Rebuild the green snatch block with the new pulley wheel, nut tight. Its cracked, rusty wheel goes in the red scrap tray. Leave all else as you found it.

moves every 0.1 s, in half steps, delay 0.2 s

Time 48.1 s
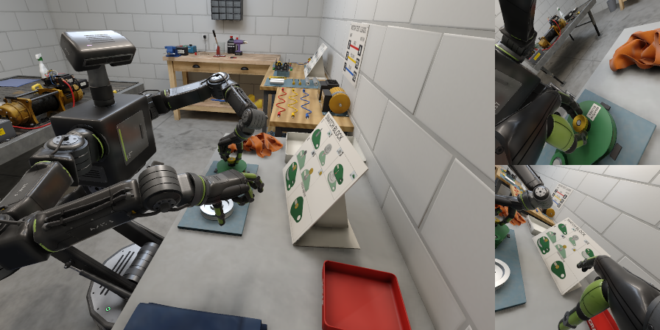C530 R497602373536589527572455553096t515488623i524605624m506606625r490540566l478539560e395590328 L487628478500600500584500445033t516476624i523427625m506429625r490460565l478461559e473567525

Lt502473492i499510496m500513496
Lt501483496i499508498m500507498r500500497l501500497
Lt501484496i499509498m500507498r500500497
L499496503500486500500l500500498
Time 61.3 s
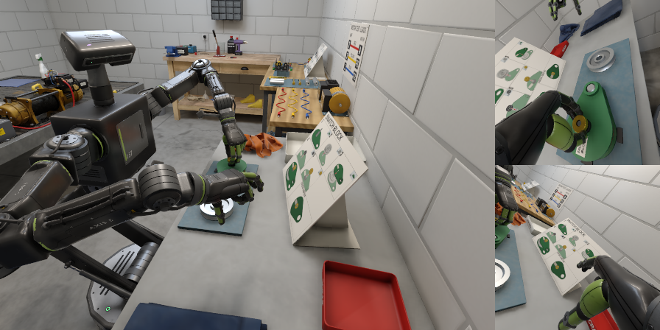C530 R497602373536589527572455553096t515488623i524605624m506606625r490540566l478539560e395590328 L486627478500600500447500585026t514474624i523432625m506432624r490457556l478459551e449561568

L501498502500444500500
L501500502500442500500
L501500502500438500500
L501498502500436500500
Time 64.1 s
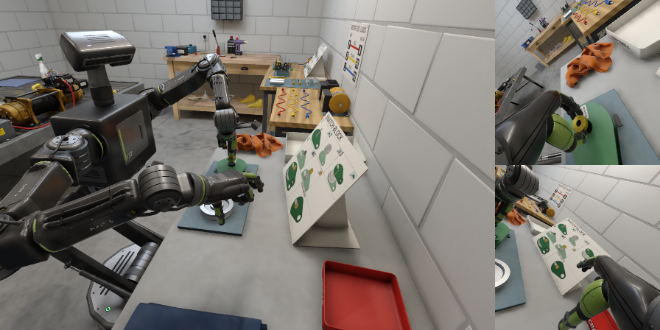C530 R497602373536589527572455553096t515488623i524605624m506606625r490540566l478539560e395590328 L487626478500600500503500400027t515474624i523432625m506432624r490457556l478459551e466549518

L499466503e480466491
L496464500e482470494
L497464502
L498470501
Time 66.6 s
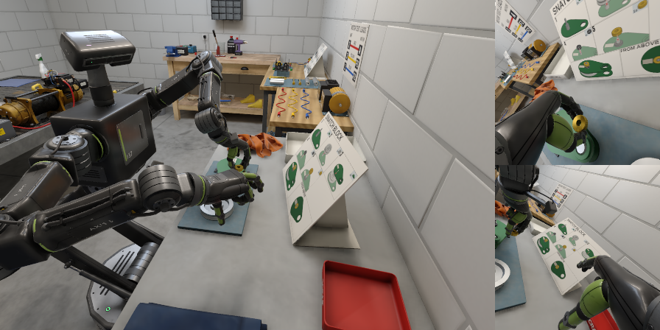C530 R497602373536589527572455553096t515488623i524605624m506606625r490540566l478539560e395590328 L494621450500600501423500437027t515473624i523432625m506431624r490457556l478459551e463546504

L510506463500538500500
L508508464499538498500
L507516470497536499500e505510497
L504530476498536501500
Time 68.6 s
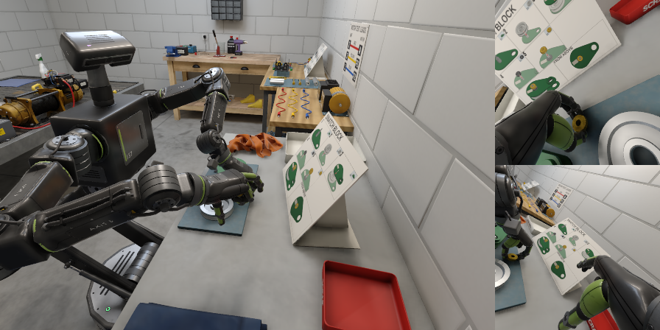C530 R497602373536589527572455553096t515488623i524605624m506606625r490540566l478539560e395590328 L498640436500600500400500498025t515472624i524433625m506432624r490458556l478459551e470560506

L497500502t500504500i500496500m501496500
Lt500506500i500495500m501495500
Lt500510500i500491500m500491500r500502503l500501501
Lt501512500i500494500m500494500r500501503l501502505
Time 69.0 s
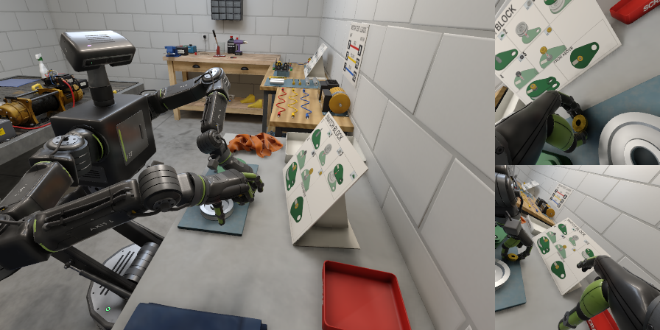C530 R497602373536589527572455553096t515488623i524605624m506606625r490540566l478539560e395590328 L498640436500600500400500498031t514475624i524429625m507429624r490457556l478458551e470560506

Lt501510500m500498500r500502506l500502503
Lt501507500m500501501l501502505
Ll500501504
Lm500500501r500500502l501500504
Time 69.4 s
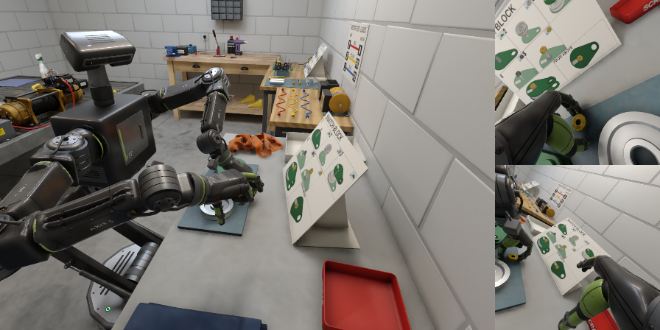C530 R497602373536589527572455553096t515488623i524605624m506606625r490540566l478539560e395590328 L498640436500600500400500497048t515486624i524423625m507422624r490459561l478460554e470560506

Lt500494500i500501500m500501500r500500503
Lt500485499i499505500m499505499r500500501l500500499
L499494503t500482498i499507499m499506498r500500498l500500498
L499472503t500491499i500502500m500502499r500500499
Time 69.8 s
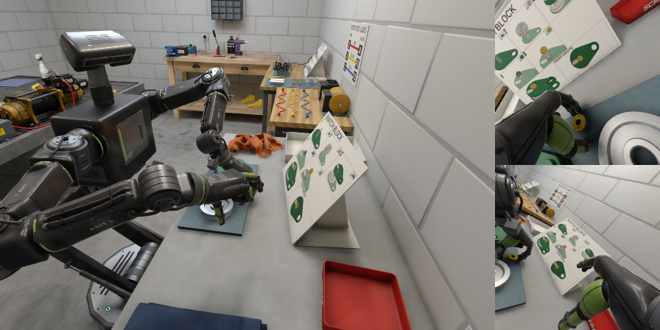C530 R497602373536589527572455553096t515488623i524605624m506606625r490540566l478539560e395590328 L498640436500600500400500497049t516488624i524423625m507423625r490459564l479461559e470560506

L498444501t500506501i501495501m500495501r500500501l500500501
L495426496500506500500t499525502i501480501m500480502
L489426490501514502500t500525501i500480500m500480501r500500502l500500502e483462511
L481452481500524504500t500517500r500500502
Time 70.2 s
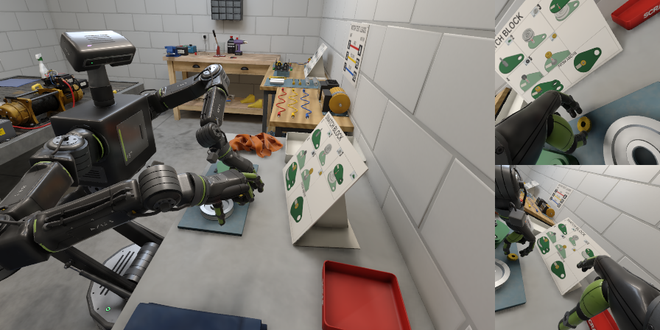C530 R497602373536589527572455553096t515488623i524605624m506606625r490540566l478539560e395590328 L498632436500600500400500498040t515478624i524423626m506423625r490460564l479461558e469557508

L476482473500534504500
L475502471500538504500i500499500m500499500
L475504471500538504500
L473504472500536504500
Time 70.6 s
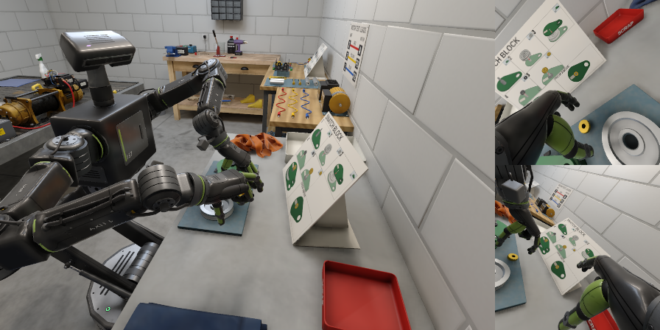C530 R497602373536589527572455553096t515488623i524605624m506606625r490540566l478539560e395590328 L494624431498600501402497518079t515500625i524406625m506406625r490460566l478461559e467553510

L472502470500536504500
L474504469501538506500e504510491
L474504469501538506500
L474502469500536504500
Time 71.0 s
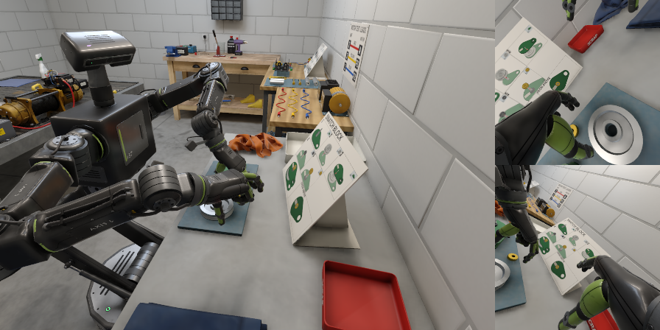C530 R497602373536589527572455553096t515488623i524605624m506606625r490540566l478539560e395590328 L488625424495600503411494545079t515501625i524406625m506406625r490460566l478461559e469556509

L473502472502536503500
L475504475502534503500
L478502476502530503500
L487500487501516502500
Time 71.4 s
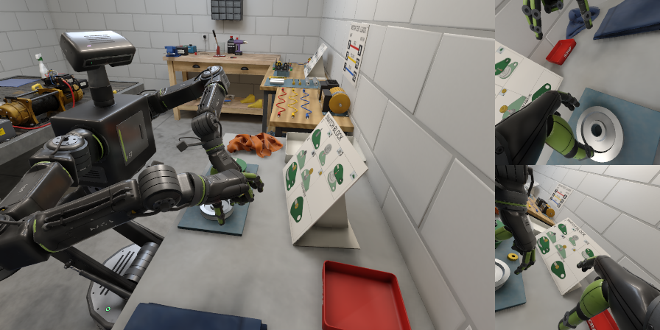C530 R497602373536589527572455553096t515488623i524605624m506606625r490540566l478539560e395590328 L483627418493599507427490567079t515501625i524406625m506406625r490460566l478461559e470558507

hold
hold
hold
hold
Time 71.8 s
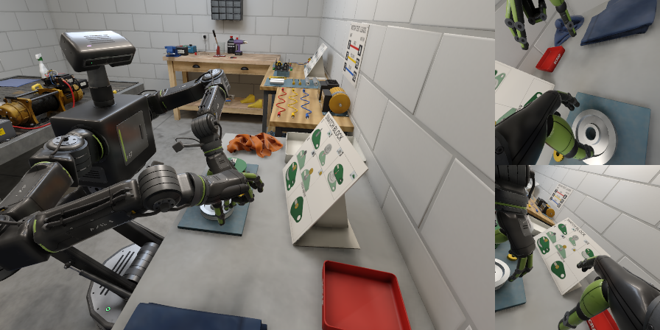C530 R497602373536589527572455553096t515488623i524605624m506606625r490540566l478539560e395590328 L481627415492599509434488574079t515501625i524406625m506406625r490460566l478461559e471561505

hold
L500514500
L500530500
L500538500500502500500e504514491
L498534501
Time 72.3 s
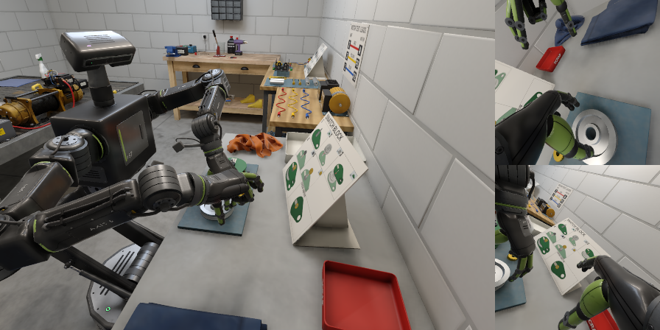C530 R497602373536589527572455553096t515488623i524605624m506606625r490540566l478539560e395590328 L481628415492599508434489574079t515501625i524406625m506406625r490460566l478461559e471561505

L498528501
L498524501
L497512502
hold
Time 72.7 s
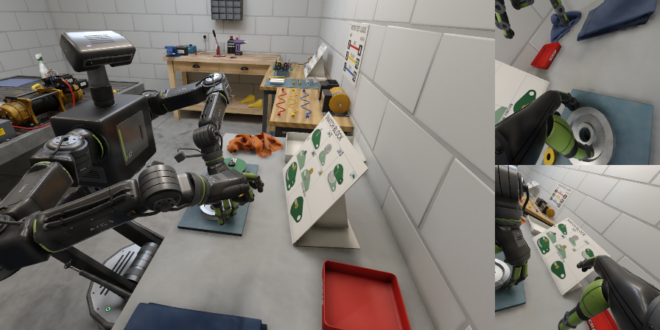C530 R497602373536589527572455553096t515488623i524605624m506606625r490540566l478539560e395590328 L481636415492599509434488575079t515501625i524406625m506406625r490460566l478461559e472564503

L499498503t500499500
hold
Lt500495500i500505500m500505500
L498500504
L494500506t500501500i500505500m500505500
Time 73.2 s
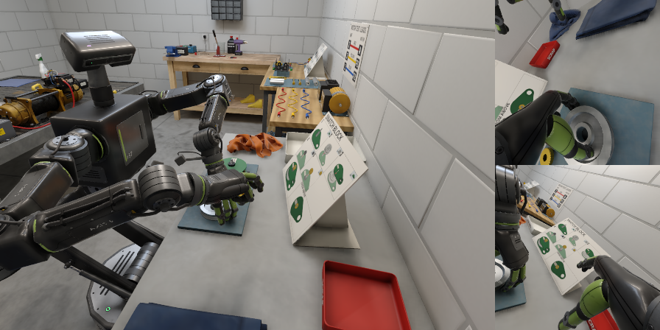C530 R497602373536589527572455553096t515488623i524605624m506606625r490540566l478539560e395590328 L481638415492599509434488575079t515501624i524406625m506406625r490460566l478461559e472565503

L495502508t500501500i500505500m500505500
L495502508i500505500m500505500
Li500505500m500505500
L496502505t500490501i500504500
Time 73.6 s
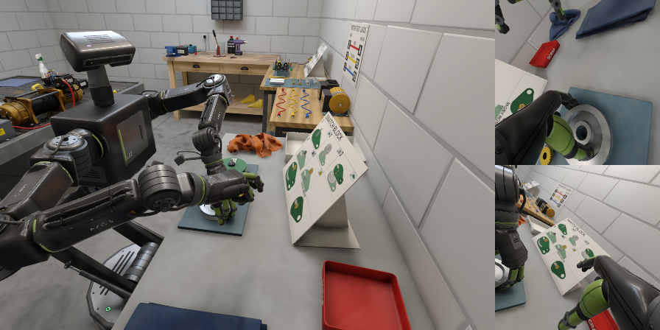C530 R497602373536589527572455553096t515488623i524605624m506606625r490540566l478539560e395590328 L480638415492599509434488575071t515500624i524414625m506413625r490460566l478461559e472565504

Lt501467498i499515499m500515497r500500498l501500498
Lt503446490i498524497m500524494r500500497
Lt505442485i498527495m499528492l501500497
Lt505442483i498528494m499530491r500500497
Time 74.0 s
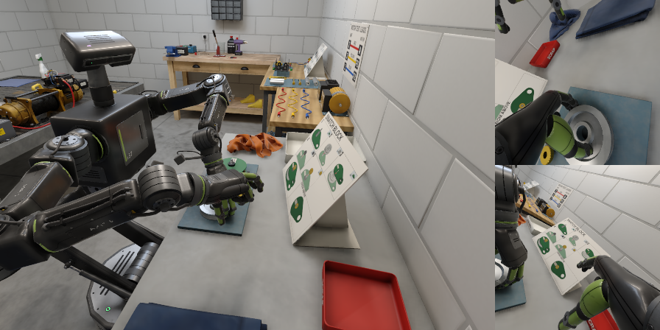C530 R497602373536589527572455553096t515488623i524605624m506606625r490540566l478539560e395590328 L480638416492599509434488574065t515497625i524417625m506415625r490460565l479461558e472565504

Lt506442483r500500497l500500498
L498502504l500500498
L499492503500500500500r499500497l500500498
L498480501504500502500
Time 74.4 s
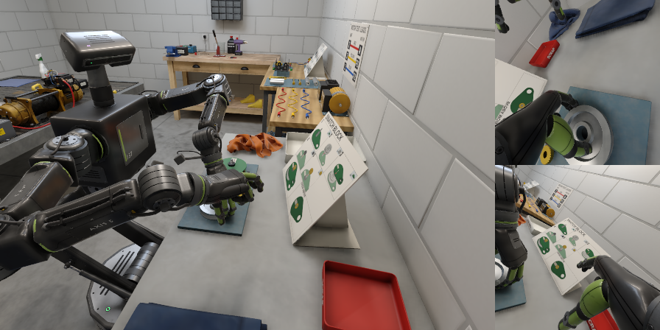C530 R497602373536589527572455553096t515488623i524605624m506606625r490540566l478539560e395590328 L480638416492599509434488574064t514495625i524418625m506415625r491460561l479461555e472565504

L500462500i497528494m500531490r500499497l500499498
L497448499501500502500
L498448501i497530494m500527492r500499498l500499498
L498450501501500502500
